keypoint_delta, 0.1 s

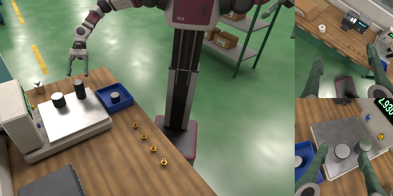R -346 595 841, -3 65 -76, -100 -1 4, 72. L 409 250 613, -51 63 -58, -85 -45 27, 100. Camera 1656, 0 67 74, 100 0 0

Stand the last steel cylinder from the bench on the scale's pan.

R500481513530499498474498498 L500500500
